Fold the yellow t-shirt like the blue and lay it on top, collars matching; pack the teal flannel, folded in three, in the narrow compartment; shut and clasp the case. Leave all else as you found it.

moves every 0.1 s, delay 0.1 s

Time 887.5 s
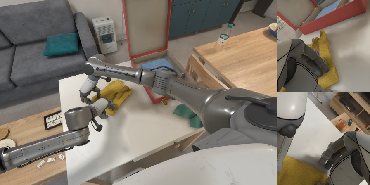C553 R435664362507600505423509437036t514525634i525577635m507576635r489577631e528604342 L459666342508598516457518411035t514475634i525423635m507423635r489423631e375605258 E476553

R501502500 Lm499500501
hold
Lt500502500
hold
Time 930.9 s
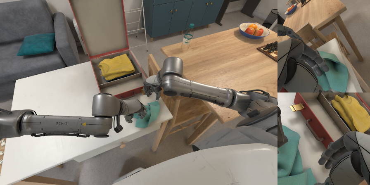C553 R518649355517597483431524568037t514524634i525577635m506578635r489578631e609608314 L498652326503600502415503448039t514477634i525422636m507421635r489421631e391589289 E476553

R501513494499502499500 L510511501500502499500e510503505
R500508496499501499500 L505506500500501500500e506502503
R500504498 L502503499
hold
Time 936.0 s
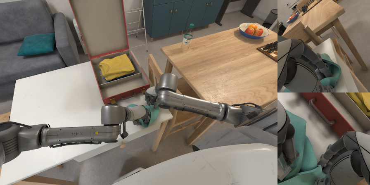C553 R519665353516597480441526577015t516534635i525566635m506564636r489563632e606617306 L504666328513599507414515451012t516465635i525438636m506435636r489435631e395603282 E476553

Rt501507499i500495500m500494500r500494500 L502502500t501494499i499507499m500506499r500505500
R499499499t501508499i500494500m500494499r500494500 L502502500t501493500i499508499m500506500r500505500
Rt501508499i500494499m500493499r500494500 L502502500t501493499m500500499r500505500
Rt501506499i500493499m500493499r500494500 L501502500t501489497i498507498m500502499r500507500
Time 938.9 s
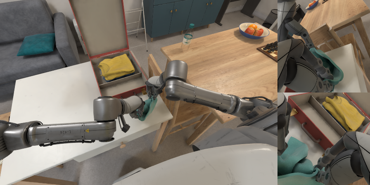C553 R518643354506599486436515576000t517543634i527559637m506548633r489551632e611610310 L497644329510599505432511428001t517461635i527446636m506443635r489448632e390599282 E476553

R495482500501499503500t502522491 L485482501497489500500t503474490
R494482500501498504500t502522491 L484481501497490499500t503474490
R494482500501498504500t502522491 L483481501498490499500t503474490
R494481499501499504500t502522491 L482481502498490500500t503474490
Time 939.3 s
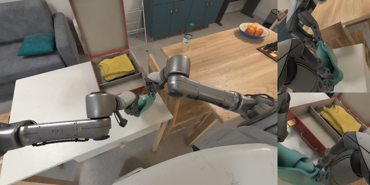C553 R516637354502599487435511575000t517543634i527559637m506548633r489551632e611608311 L492638330511599503442509419000t517461635i527446636m506443635r489448632e388598281 E476553

R493480499501499504500t502522491 L482480502498490500500t503474490
R492479499501499504500t502522491 L481478501498490499500t503474490
R490477500500500503500t502522491 L479476501498489498500t503474490e487486498
R488476499500500503500t502522491 L479477501497489498500t503474490e487485498
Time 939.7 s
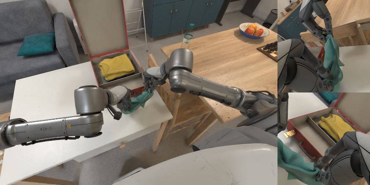C553 R512628354497599489433506574000t517544634i527559637m506548633r489551632e610606315 L483628331512599502457507410000t517461635i527446636m506443635r489448632e382593279 E476553

R487478499499500503500t502522491e487502512 L479479502497490498500t503474490
R487479499500500503500t502522491e466530501 L481480501498492499500t503474490
R485478499500500503500t502522491e430562489 L479478501498492499500t503474490
R482475497499500503500t502522491e408565489 L474474502498490498500t503474490
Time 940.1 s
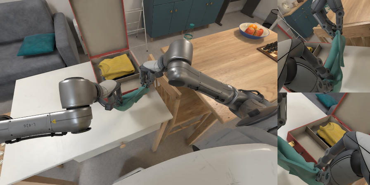C553 R507620355492599488433504574000t517544634i527559637m506548633r489551632e604610317 L476621332515599500467505406000t517460635i527446636m506443635r489448632e378589278 E476553

R478474496499500503500t502522491e418539500 L469473502497489497500t503474490
R475473497499500503500t502522491e447509516 L467474502497488498500t503474490
R475476498499500502500t502522491e476490525 L468477502497488498500t503475490
R476480498499500503500t502521491e492482527 L469480502497488498500t503475490
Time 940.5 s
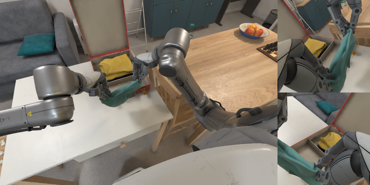C553 R497609354487598486433501574000t517544634i527560637m506548633r489551632e573626319 L463609333519598499485502401000t517460635i527446636m506442635r489448632e370580273 E476553

R476484498500500503500t502521491e497481525 L469484502498490498500t503475490
R475487498500501502500t502521491e496481524 L469487501499492499500t503475490
R474489499499502501500t502521491e494480524 L468490501499494500500t503475490
R473490499499502501500t502521491e493480524 L468490501500494500500t503475490
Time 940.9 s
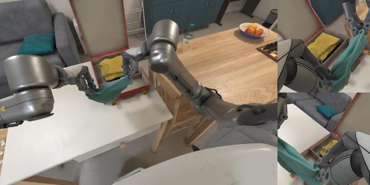C553 R486603354484598486434500575000t517544634i527560637m506548633r489551632e570618329 L450604334521598499497500400000t517460635i527446636m506442635r489448632e363575266 E476553

R473490499499502502500t502521491e493479523 L467491502500494499500t503475490
R473491499t502521491e489480521 L467491501500495499500t503475490
R471491500500502501500t502521491e489478522 L467492501500495499500t503475490
R470492499500502501500t502521491e483482519 L467493500500494500500t503475490
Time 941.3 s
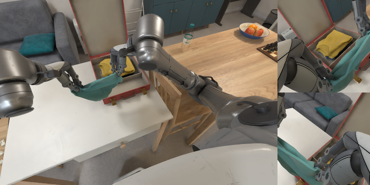C553 R474600353483597485436500577000t518544634i527560637m506548633r489551632e566609339 L437600335523597501505500400000t517460635i527445636m506442635r489448632e356570256 E476553

R470493500499503502500t502521491e476489513 L467493501500494500500t503475490
R469494500t502521491 L466493501500494499500t503475490
R468495500499502501500t502521491 L465494501500494499500t503475490
R467495499500502501500t502521491 L465496500500494500500t503475490
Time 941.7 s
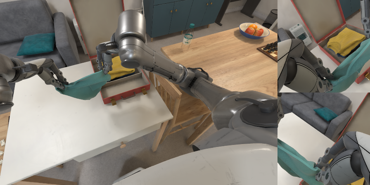C553 R463597354481597485438500579000t518544634i527560637m506548633r489551632e558606343 L425598336524597503512500401000t517460635i527445636m506442635r489448632e353567249 E476553

R466496499500502501500t502521491 L465497500500494500500t503475490
R465498500500502501500t502521491 L465497500500494499500t503475490
R473499500500502501500t502521491 L472498500t503475490
R487499500t502521491 L486499500500498500500t503475490
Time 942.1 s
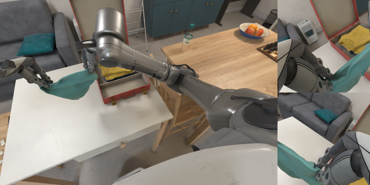C553 R448596354480597485441501581000t518545634i527560637m506548633r489551632e543603345 L410597337526597505520500402000t517460635i527445636m506442635r489448632e349563238 E476553

R498499500t502521491 Lt503475490
R503500500500500501500t502521491 Lt503475490
Rt502521491 Lt503475490
Rt502521491 Lt503475490
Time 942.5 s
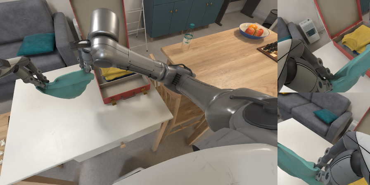C553 R447596354479597485441500581000t518545634i527560637m506548633r489551632e541603345 L408597337525597505521500402000t517460635i527445636m506442635r489448632e349563237 E476553

Rt502521491 Lt503475490
Rt502521491 Lt503475490
Rt502521491 Lt503475490
Rt502521491 Lt503475490
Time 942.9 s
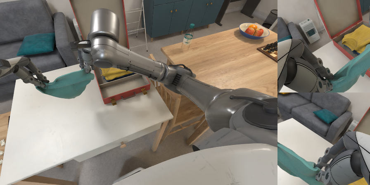C553 R447596354479597485441500581000t518545634i527560637m506548633r489551632e542603345 L409597337525597505521500402000t517460635i527445636m506442635r489448632e349563238 E476553

Rt502521491 Lt503475490
Rt502521491 Lt503475490
Rt502521491 Lt503475490
Rt502521491 Lt503475490
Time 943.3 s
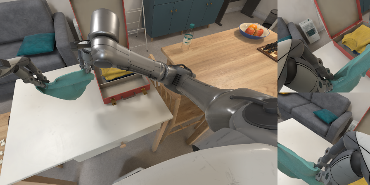C553 R447596354479597485441500581000t518545634i527560637m506548633r489551632e542603345 L409597337525597505521500402000t517460635i527445636m506442635r489448632e349563238 E476553

Rt502521491 Lt503475490
Rt502521491 Lt503475490
Rt502521491 Lt503475490
Rt502521491 Lt503475490
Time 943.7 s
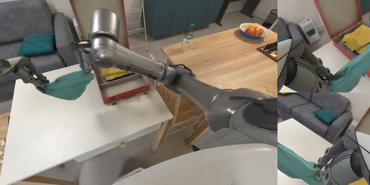C553 R447596354479597485441500581000t518545634i527560637m506548633r489551632e542603345 L409597337525597505521500402000t517460635i527445636m506442635r489448632e349563238 E476553

Rt502521491 Lt503475490
Rt502521491 Lt503475490
Rt502521491 Lt503475490
Rt502521491 Lt503475490
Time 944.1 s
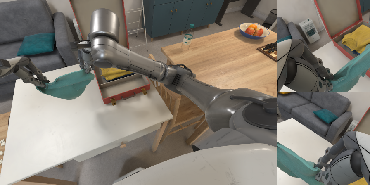C553 R447596354479597485441500581000t518545634i527560637m506548633r489551632e542603345 L409597337525597505521500402000t517460635i527445636m506442635r489448632e349563238 E476553

R501500500499500501500t502521491 L500497499t503475490
R500502500498500503500t502521491 L500495499501500499500t503475490
R499504500497500505500t502521491 L499492500t503475490
R498505499495500507500t502521491 L498490500500501498500t503475490
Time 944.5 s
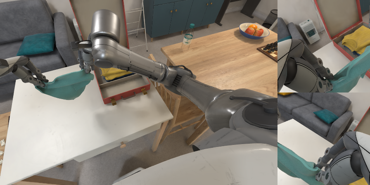C553 R446597354476595482441500581000t518545634i527560637m506548633r489551632e543605343 L408595337526596506521500402000t517460635i527445636m506442635r489448632e349562237 E476553

R496507499494500509500t502521491 L498487500500501497500t503475490
R495509499493500511500t502521491 L498485500501501496500t503475490
R493509499493500511500t502521491 L497484500501501497500t503475490
R492509498492500511500t502521491 L497484500501501497500t503475490
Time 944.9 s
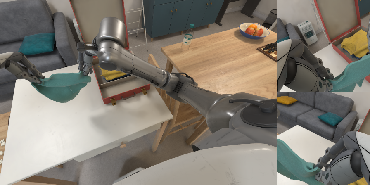C553 R443600353463589473441500581000t518545634i527560637m506549633r489551632e545612338 L407590337531595506519500402000t517460635i527445636m506442635r489449632e348559235 E476553

R491509497492500511500t502521491 L497484500501501496500t503475490
R491508497492501511500t502521491 L497485499501501496500t503475490
R490507497493501511500t502520491 L497484499501501496500t503475490
R489507497493500511500t502520491 L497485499501501497500t503475490
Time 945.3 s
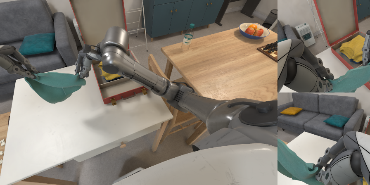C553 R438604352450579464442500581000t518545634i527560637m506549633r489551632e545620331 L405584337536593507518500402000t517460635i527445636m506443635r489449631e347555233 E476553

R489507496493500511500t502520492 L497486500501501497500t503475490
R489506496493500510500t502520492 L498487501501501497500t503475490e499492498
R491506496494500509500t502520492 L498489500500501497500t503475490
R493503497496500507500t502520492 L499491500500501498500t503475490
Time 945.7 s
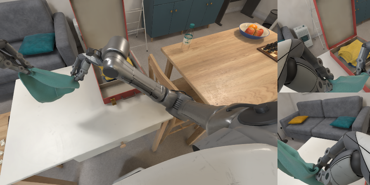C553 R432605351440568457441500581000t518545634i527560637m506549633r489551632e544625325 L404578338540591507516501401000t517460635i527445636m506443635r489449631e347551231 E476553

R496502498497501504500t502520492 L500494499t503475490
Rt502520491 L501496499500500499500t503475490
R500499499500500501500t502520491 Lt503475490
R501499499t502520492 Lt503475490
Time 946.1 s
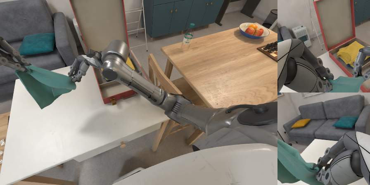C553 R431606350438564455442500581000t518545634i527560637m506549633r489551632e543626323 L403577338542591507516500401000t517460635i527445636m506443635r489449631e347551231 E476553

R502499499500500501500t502520492 Lt503475490
Rt502520492 Lt503475490
Rt502520492 Lt503475490
Rt502520492 Lt503475490
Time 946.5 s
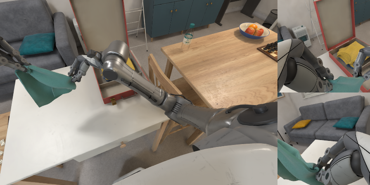C553 R431606350437564455442499581000t518545634i527560637m506549633r489551632e544627322 L403577338542591507516500401000t517460635i527445636m506443635r489449631e347551231 E476553

Rt502520492 L502499500t503475490
R503500500t502520491 L503499500t503475490
Rt502520491 L504499500t503475490
Rt502520492 L503499500t503475490
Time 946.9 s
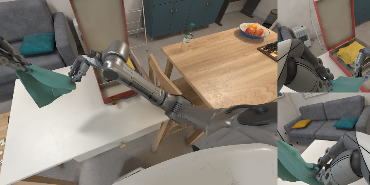C553 R431606350437564455442499581000t518545634i527560637m506549633r489551632e544627322 L404577338542591507516500401000t517460635i527445636m506443635r489449631e347551231 E476553

Rt502520492 Lt503475490
Rt502520492 Lt503475490
Rt502520492 Lt503475490
Rt502520492 Lt503475490
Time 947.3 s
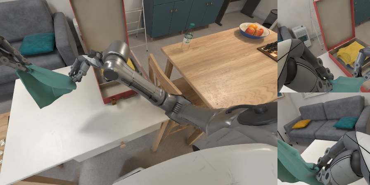C553 R431606350437564455442500581000t518545634i527560637m506549633r489551632e544627322 L404577338542591507516500401000t517460635i527445636m506443635r489449631e347551231 E476553

Rt502520492 Lt503475490
Rt502520491 Lt503475490
Rt502520491 Lt503475490
Rt501516493i496486495m500501500r500504500 Lt503475490
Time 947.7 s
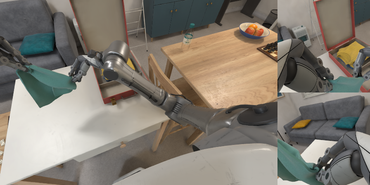C553 R431606350437564455442500581000t518545634i527560637m506549633r489551632e544627322 L404577338542591507516500401000t517460635i527445636m506443635r489449631e347551231 E476553

Rt498497499i498503499m501517503r499516502 Lt503475490
R501499500t496476501i499523500m501529503r500536502 Lt503475490
Rt495470501i498526499m500532503r500533499 Lt503475490
R501498500500500499500t495472500i499523498m500519500 Lt503475490
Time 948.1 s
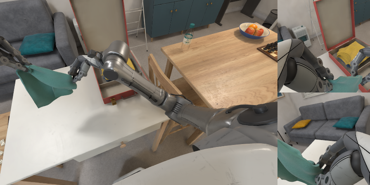C553 R431606350437564455442499581035t514526635i526579637m507575636r488582633e544627322 L404577338542591507516500401000t517460635i527445636m506443635r489449631e347551231 E476553

Rt498486499i499510498m500513499 Lt503475490
R501498499t499495499 Lt503475490
R502498499 Lt503475490
Lt503475490
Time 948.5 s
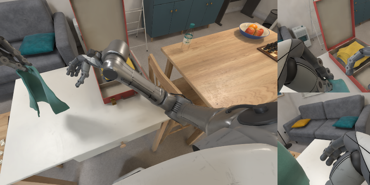C553 R431606350438564455442500581060t512513634i525589635m507588635r489589631e544626323 L404577338542591507516500401000t517460635i527445636m506443635r489449631e347551231 E476553

R502498500 Lt503475490
R502497500 Lt503475490
R505496501499500501500 Lt503475490
R509496503498500502500 Lt503475490
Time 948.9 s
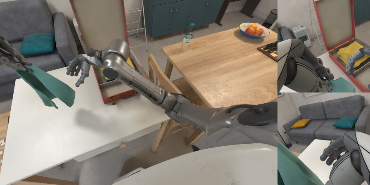C553 R432605351438564455442500581060t512513634i525589635m507588635r489589631e544626323 L404577338542591507516500401000t517460635i527445636m506443635r489449631e347551231 E476553

R514495505498500503500 Lt503475490
R517494506498500503500 Lt503475490
R518494507498500503500 Lt503475490
R518495507499500503500 Lt503475490
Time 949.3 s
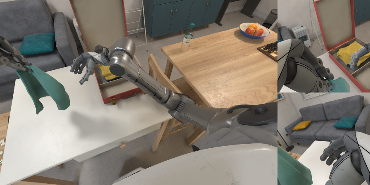C553 R437603353435560453442500581060t512513634i525589635m507588635r489589631e549626323 L404577338542591507516500401000t517460635i527445636m506443635r489449631e347551231 E476553

R516496506499499503500 Lt503475490
R514499505498499503500 Lt503475490
R512501504497500503500 Lt503475490
R511503504497500503500 Lt503475490
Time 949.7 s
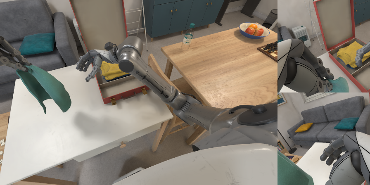C553 R442602355433556451441500581060t512513634i525589635m507588635r489589631e554627322 L404577338542591507516500401000t517460635i527445636m506443635r489449631e347551231 E476553

R510505504498500503500 Lt503475490
R509508503498500503500 Lt503475490
R509510502497500504500 Lt503475490
R508512502497500504500 Lt503475490
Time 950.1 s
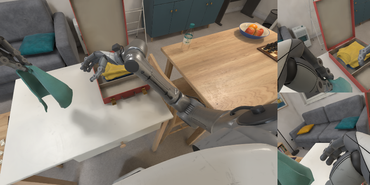C553 R446605357431551449441500581060t512513634i525589635m507588635r489589631e558629319 L404577338542591507516500401000t517460635i527445636m506443635r489449631e347551231 E476553

R507514502497500504500 Lt503475490
R505510502 Lt503475490
R503505500 Lt503475490
Lt503475490
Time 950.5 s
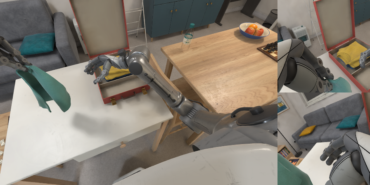C553 R447610358429547448441500581060t512513634i525589635m507588635r489589631e560631316 L404577338542591507516500401000t517460635i527445636m506443635r489449631e347551231 E476553

Lt503475490
Lt503475490
R501499500 Lt503475490
Lt503475490
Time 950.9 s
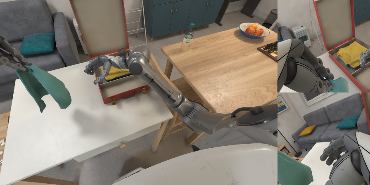C553 R447610358429548448441500581060t512513634i525589635m507588635r489589631e560631316 L404577338542591507516500401000t517460635i527445636m506443635r489449631e347551231 E476553

Lt503475490
Lt503475490
Lt503475490
Lt503475490
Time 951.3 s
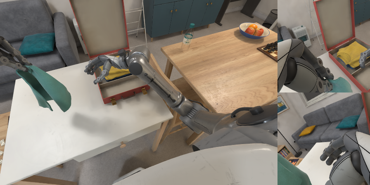C553 R447610358429548448441500581060t512513634i525589635m507588635r489589631e560631316 L404577338542591507516500401000t517460635i527445636m506443635r489449631e347551231 E476553

Lt503475490
Lt503475490
Lt503475490
Lt503475490
